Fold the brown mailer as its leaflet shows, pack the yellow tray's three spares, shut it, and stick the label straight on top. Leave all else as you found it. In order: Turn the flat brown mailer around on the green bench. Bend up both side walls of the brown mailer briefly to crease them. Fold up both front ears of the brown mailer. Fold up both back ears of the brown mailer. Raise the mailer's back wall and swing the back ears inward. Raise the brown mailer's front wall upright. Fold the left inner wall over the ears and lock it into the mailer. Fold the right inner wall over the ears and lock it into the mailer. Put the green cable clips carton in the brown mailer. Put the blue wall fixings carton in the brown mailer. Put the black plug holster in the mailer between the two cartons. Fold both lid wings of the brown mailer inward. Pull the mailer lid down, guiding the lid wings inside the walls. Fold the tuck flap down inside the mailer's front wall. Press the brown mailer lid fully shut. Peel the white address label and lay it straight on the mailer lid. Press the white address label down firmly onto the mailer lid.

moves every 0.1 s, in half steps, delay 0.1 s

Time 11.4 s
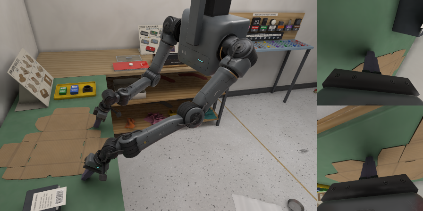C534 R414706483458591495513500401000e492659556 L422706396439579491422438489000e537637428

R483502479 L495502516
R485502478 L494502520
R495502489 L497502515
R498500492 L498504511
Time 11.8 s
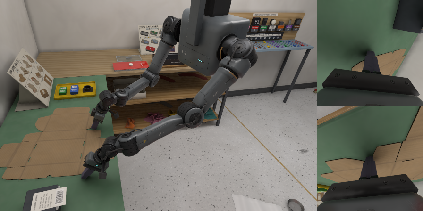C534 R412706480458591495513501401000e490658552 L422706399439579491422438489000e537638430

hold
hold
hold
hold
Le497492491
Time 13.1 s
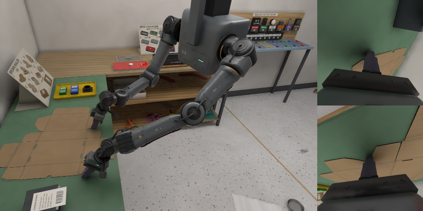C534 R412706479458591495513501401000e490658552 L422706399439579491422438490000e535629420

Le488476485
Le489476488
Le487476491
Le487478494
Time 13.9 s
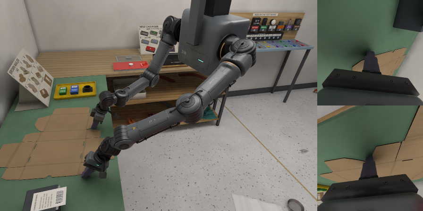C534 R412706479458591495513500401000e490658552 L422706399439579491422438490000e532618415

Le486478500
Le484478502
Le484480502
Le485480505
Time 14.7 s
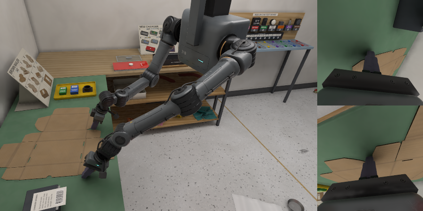C534 R412706479458591495513501401000e490658551 L422706398439579491422438490000e527610414

R505500515500490500500 L527504532502490494500
R505500525500484500500 L544504543503488492500e518478469
R505500529498482499500 L551504550504486493500e518478469
R503500528497482501500 L553504554505482492500
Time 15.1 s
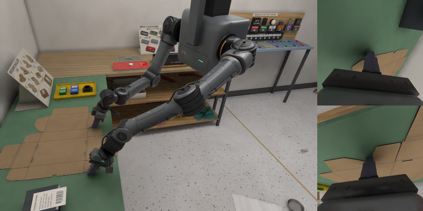C534 R413706484459591491523501403000e494660556 L430706404444581485421442481000e531606409

R502502530499480502500 L554502560505480489500
R500502533500478500500 L555502565506480487500
R497502537500476500500 L554502571508480488500
R494502534500474500500 L553502573509478489500
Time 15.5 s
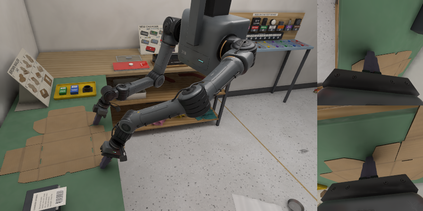C534 R412706491461591484538501408000e501663560 L442706415453586478421449467000e533605406

R490502534500474500500 L552502577509476489500e495508508
R486502532500474500500 L548502580508476491500
R484502532500472500500 L546502583510476492500
R483502530500472500500 L542502585510474492500
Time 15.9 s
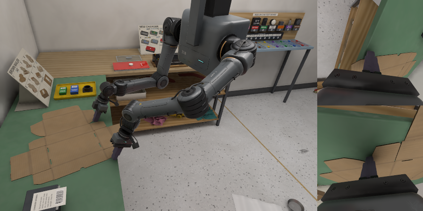C534 R409706498464591477556501417000e507664557 L453706430464590474426456450000e532608408

R481504526501472498500 L537502582509472494500
R475504527501470498500 L531502587509472494500e474522543
R471504526498470499500 L526502591511472495500e467514550
R470504521498472499500 L518500589511472495500e468514553
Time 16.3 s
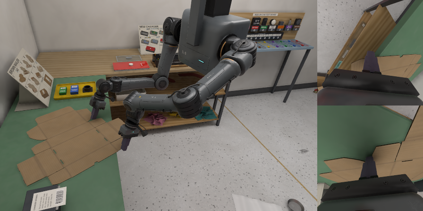C534 R404706503471591470573501431000e505662550 L462707446475592471437462433000e527613417

R467504514500472500500 L513498585509472497500
R464506515500470500500 L505498587509472497500e467510562
R461506512498470499500 L499498585509474497500e461492563
R461506508497472501500 L495498580512474496500e460478560
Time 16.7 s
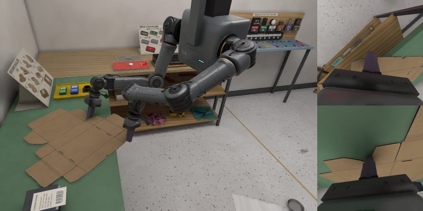C534 R398706505478591464586500448000e496658544 L466707461485595471451468419000e520614430

R460506502496474502500 L490498577514474497500e465476556
R460506502494476501500 L483496573516474498500e472482553
R461506501494476501500 L479496568516474498500e477484550
R462506496494476501500 L477496564514476500500e482490546
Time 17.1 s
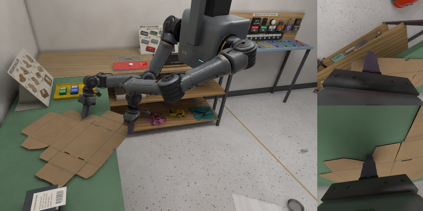C534 R390706506482590459592501461000e487654543 L465707475494597478467477409000e513610441

R506498494500498500510 L500498481496510502500e507504483
R515500491499496497505 L505500460
hold
hold
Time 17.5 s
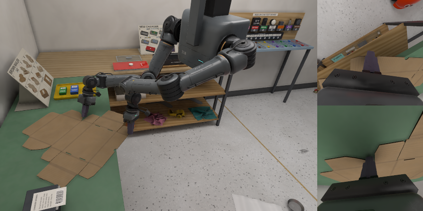C534 R392706505483589459593501462003e487654543 L466707472493597476463475411000e514611439

hold
hold
R501498498 L502498497
R501484503 L505490496
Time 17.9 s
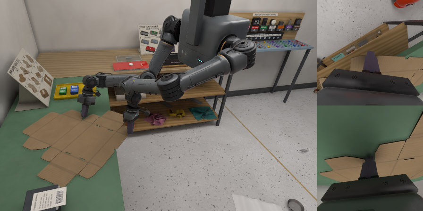C534 R391705505483590459593500462000e487654543 L466707473492597476463475411000e514611439

R502464508 L506476494e497476486
R508434505 L502452487e489446481
R513412502 L497430476e483412475
R513420499 L494418470e485396476
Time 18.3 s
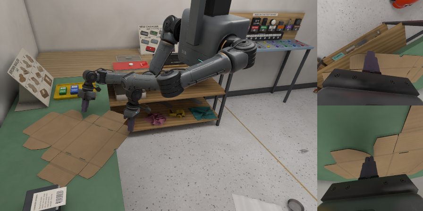C534 R393695507482589459593501462000e488653539 L466699471492597476463475411000e513605436

R510444499 L493416471e492396483
R506472502e500490486 L492420476e496402488
L494428477e502408489
L498448482e504438493
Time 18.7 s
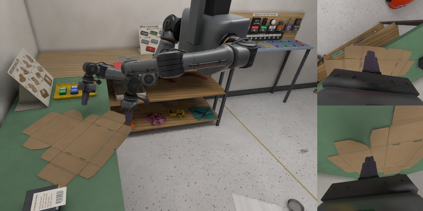C534 R394685507483590459593501462000e489651532 L464679464492597476463475411000e511578432

L498464489e504458498
R499500502 L498486496
hold
hold
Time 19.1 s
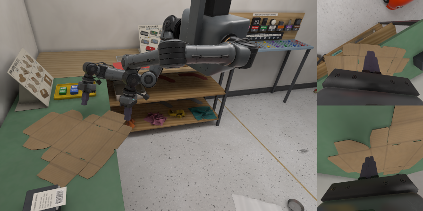C534 R394684507483590459593501462000e489650532 L464674463492597476463475411000e512572431

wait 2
B500502496
B501507483
B503515466
B504522451
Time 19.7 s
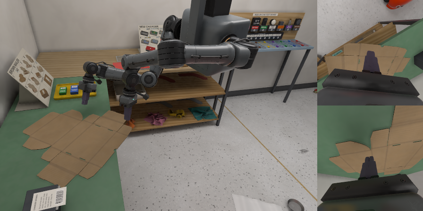C534 R395684511481590460591501459000e491650532 L463674465491597477460475412000e508572431

B505526441
B505527437
B505527439
B505524447
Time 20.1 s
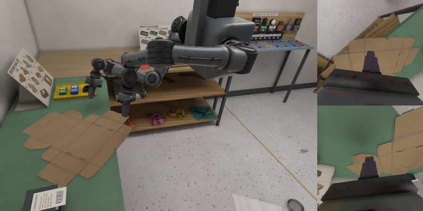C534 R400684531474590464582501443000e499650535 L458675473487597479445475421000e497572432

B504518460
B502510476
hold
hold
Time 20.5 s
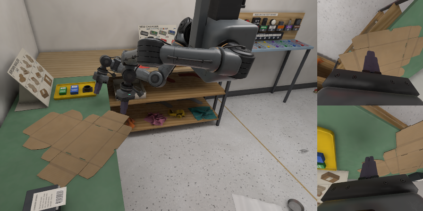C534 R404684541471589466576500435000e502650535 L456674478485597480436475427000e491572433

hold
hold
hold
hold
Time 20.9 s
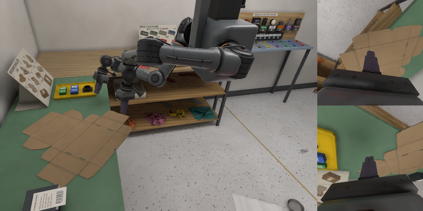C534 R404684541471590466576501435000e502650535 L456675478485597480437475427000e492572433

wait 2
Re493496502
R502500499500502500500 L499500498
R514502493500510500500 L492502485502498501500
R529506485500520500500 L483506464505498503500
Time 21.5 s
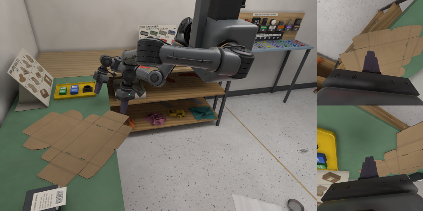C534 R404684541470590467575501434000e503651535 L456674477485597480437475427000e492572432

R543510478500528500500 L471510436509496505500
R548512476501534498500 L460512419512494507500
R550510476500536500500 L453514411514492508500
R549510478500536500500 L450516408516492509500e528504412
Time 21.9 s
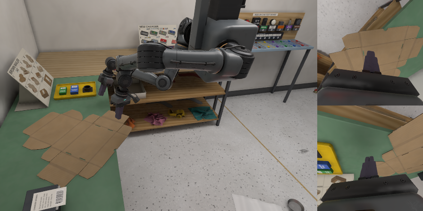C534 R414686537464590475558501418000e519659537 L448677463482597487441478422000e495574415

R551510479498536499500 L453514407516492509500
R549508478498536499500 L451512406514492508500
R550510476500534500500 L451514406514492508500
R550510476500534500500 L450514408514494510500
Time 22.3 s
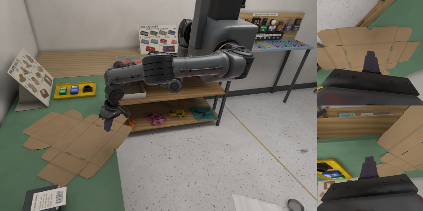C534 R425688532458590486533500406000e534665553 L438680442476597497447485417000e502576398

R552510477499536498500 L452514408514494510500e530514450
R552510477499536498500 L452512408514492508500
R552510477500534500500 L451512406514492508500
R552510477500534500500 L450512408516492510500
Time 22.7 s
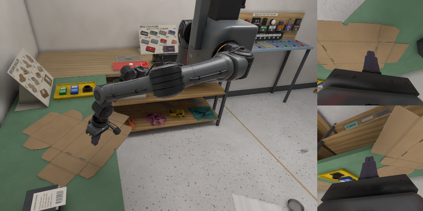C534 R437690526457590498506500400000e535664575 L427683421470595506453491412000e507581389

R554510477499536498500 L450512408514492510500
R554510475499536498500 L452516408514492508500
R552510475498536499500 L457524420512494507500
R551510479500534500500e463484515 L467534437509496506500
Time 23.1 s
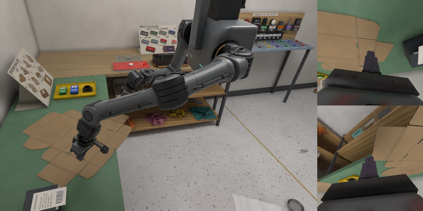C534 R449693521458590509479500402000e525658588 L416686401464592515458498409000e509589388

R544508483501530498500e475490502 L482538468505496503500
R535506487499522498500e483494495 L496536491
R519504493498512499500e493500496 L499520502
R505500497500504500500e499502498 L499506502
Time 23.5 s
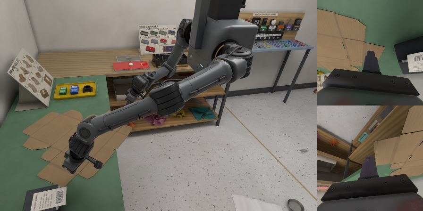C534 R458694518461591517460500408000e521657588 L413694395462591517460501408000e507596392

hold
L500500500
hold
hold
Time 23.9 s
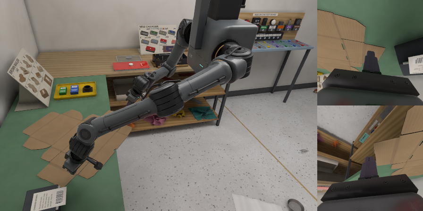C534 R458694518461590518459500409000e521657588 L413694395461591517460500408000e507596392

hold
R500500500
hold
Le504512499
Le506524500
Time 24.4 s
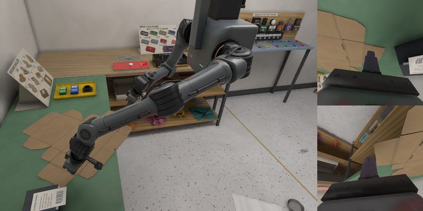C534 R458694518461591517460500409000e521657588 L413694395461591517460500408000e507597392

L500500500e506526502
Le505524503
Le505524505
Le502524509
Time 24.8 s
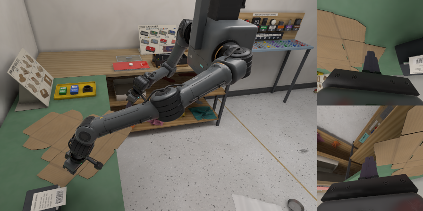C534 R458694518461591517460500409000e521657588 L413694395461591517460500408000e509602393

Le502522509
Le502522509
Le502520509
Le502518509
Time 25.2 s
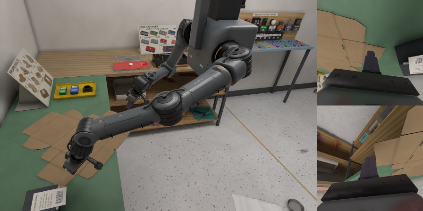C534 R458694518461591517460500409000e521657588 L413694395461591517460500408000e509607395

Le501518511
Le501518511
Le502518509
hold
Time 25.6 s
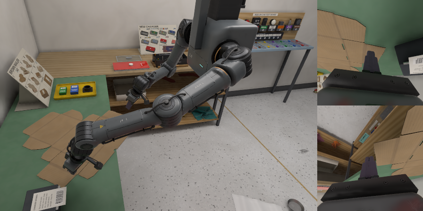C534 R458694518461591517460500409000e521657588 L413694395462591517460500408000e509611397

R500500500 Le504516507
Le506522508
Le506522508
Le507520506
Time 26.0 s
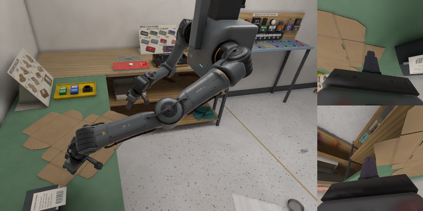C534 R458694518461591517460500409000e521657588 L413694395462591517460500408000e510615398

Le509522506
Le510524509
Le510524509
Le510526511
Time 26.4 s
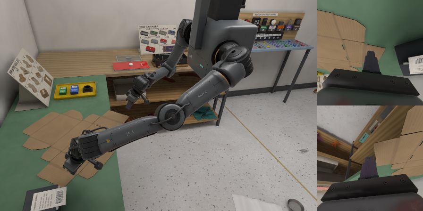C534 R458694518461591517460500409000e521657588 L413694395462591517460500408000e512620400

Le509528513
Le510528517
Le510526517
hold
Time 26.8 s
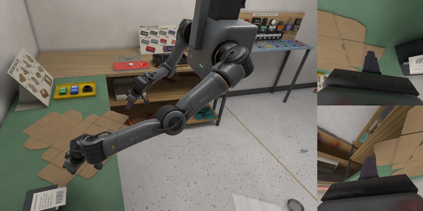C534 R458694518461591517460500409000e521657588 L413694395462591517460500408000e514626403

hold
hold
hold
hold
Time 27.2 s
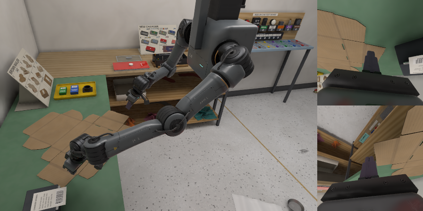C534 R458694518461591517460500409000e521657588 L413694395461591517460500408000e514626404

R500512500 L500510500
R500528500 L499522502
R499542502 L501536504
R499548504 L501542504499502502500
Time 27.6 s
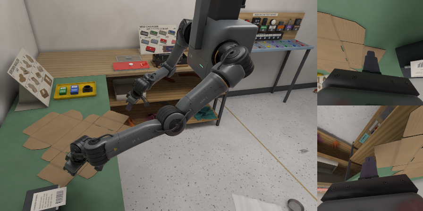C534 R458700518461590518459500409000e521656588 L413699395462591517460500408000e514626404

R501540502 L501538504
R500524500 L501530502
R500510500 L501522502
L502514501
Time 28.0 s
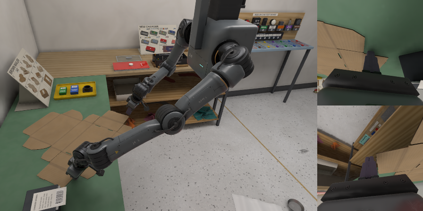C534 R457706518461590518459500409000e520656589 L413706396461590517459500409000e513626406

L502508501
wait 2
R504502493 L504506507
R507502483498502499500 L505502512500502500500
R504500485 L508502517
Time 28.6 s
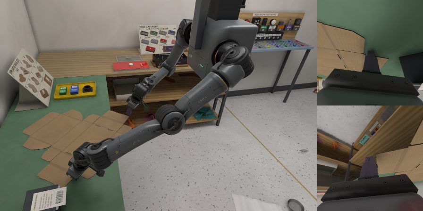C534 R458706518461591517460500409000e520656589 L413706396461590517459500409000e513627406

R499500489 L507502514
R497500495 L506502510
R496500499 L506502508
R487498511500494500500 L515502512501494498500
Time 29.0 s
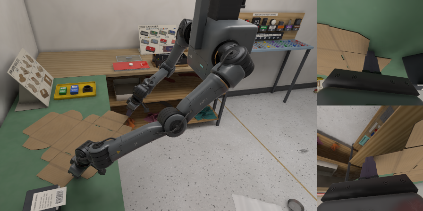C534 R458706515462591517459500409000e519657587 L414706398461590517459499409000e516630406

R475498524500486500500 L528502518502488499500
R464498534500482500500 L541502523502484499500
R457498538498480501500 L547502525502480499500
R451498537498476501500 L550500528502476501500
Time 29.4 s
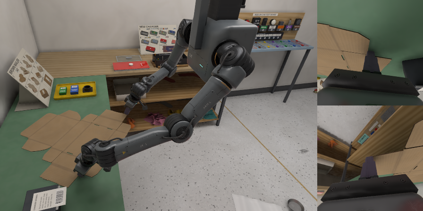C534 R452706522461591515468501405000e525657589 L421706401460591513468499405000e527642407

R445498537498474501500 L554500531502476501500
R439498535498472501500 L557502534502474499500
R435498532498470501500 L557502536502474499500
R433498527498470501500 L554502537502474501500
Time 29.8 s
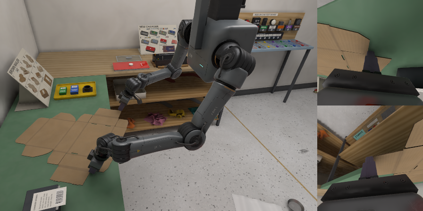C534 R440706531459591506487501401000e532661584 L433706406458591505488499401000e542653411

R434500524498472501500 L552502537502472501500
R435500518498472501500 L550502538502472501500
R437498512498474499500 L545500539502474501500
R440498507500476500500e454496471 L542500536502476499500
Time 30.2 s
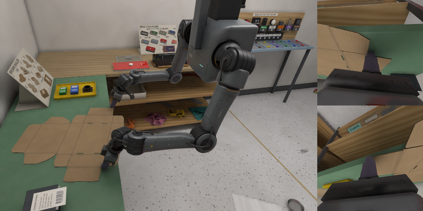C534 R425706536458591497508500400000e527662574 L444706413457590496508499400000e555659415

R446498502499476502500e453490483 L539500533502480501500
R445500498498480501500e454490488 L529500531502482501500
R457500497498484501500 L522500525502486501500
R472496503498490501500 L512490507502492501500
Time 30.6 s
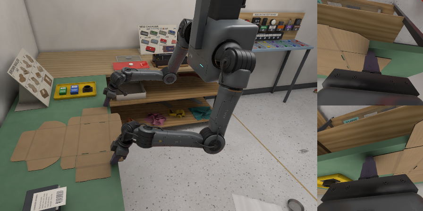C534 R414706538459591491523501403000e518660571 L452706419459590489524499403000e563661415

R489490511 L508480486
R495478517 L503476451
R495472517 L495478424
R495480511 L491486411
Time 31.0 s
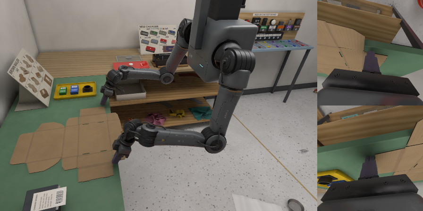C534 R412702540459591489526500404000e516660569 L453702412459590489526500403000e562662419

L491496411
L494500430
L495502455
L497500481
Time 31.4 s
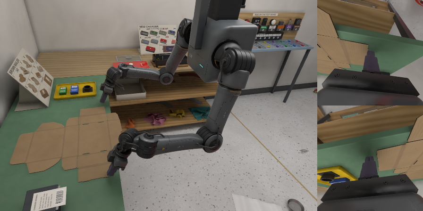C534 R411701541459591489526500404000e516660568 L452701395459590489526500403000e558660417

L500500494
hold
hold
hold
R493506496 L497508503501498498500
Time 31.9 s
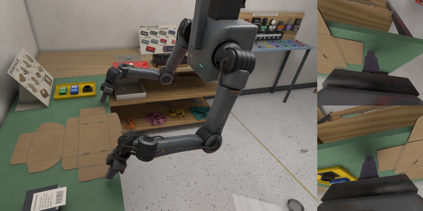C534 R411701541459591489526500404000e516660569 L451701394459590489526500403000e558660416

R488514493500498500500 L497516503501496498500
R488518491 L499520504500496500500
R493520494500498500500 L503520503
R499520498 L504518501
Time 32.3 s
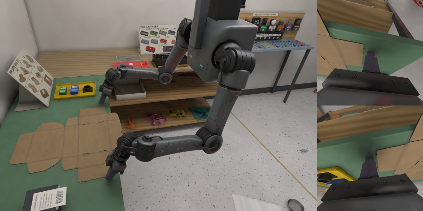C534 R409704539459591488527500404000e514659570 L451704394460591488528500404000e559660415

R502516501 L502512501
hold
hold
R504504493 L496504507
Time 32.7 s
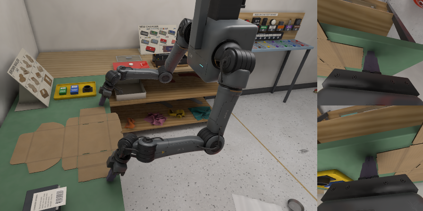C534 R409706539459591488528500404000e514659571 L451706394460591488528500404000e560660414

R507502488 L494502513
R509502484 L493500517
R506500487 L493500517
R505500491 L497500512
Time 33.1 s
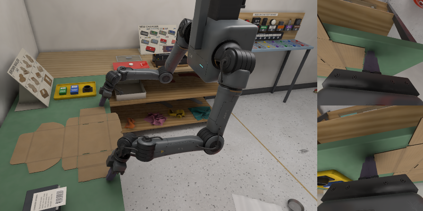C534 R410706537459591489528500404000e515659571 L450706397460591488528500404000e559660415

R504500493 L498500506
R509500496500502500500 L499500502500502500500
R515498498498504499500 L499498502500504500500
R511486499 L499484504
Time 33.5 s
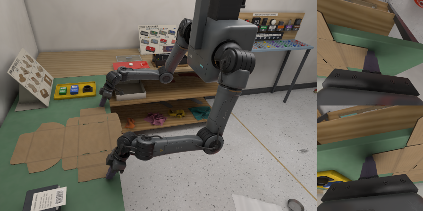C534 R411706537459591489527501404000e517660571 L450706397460591488527499404000e559660414

R505470495 L497470505
R501456490 L495456509
R502450486 L494448513
R505446483 L495448517
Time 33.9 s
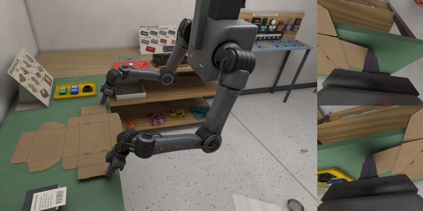C534 R412699536459591489526500403000e517661565 L450699398460591488527499404000e556661420

R506446479 L494448521
R507450475 L491448525
R507452473 L491452527
R506454471 L492456529
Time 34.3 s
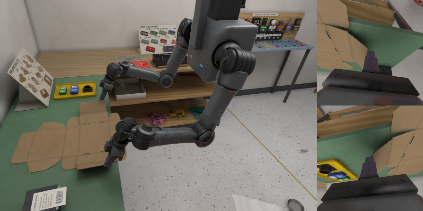C534 R414687532459591489526500403000e516661554 L449687402460591488527499404000e550661429

R505460474 L493458525
R501470498 L499468502
R501478521501500498500 L511478480
R530494529502500492500 L540494490502500492500
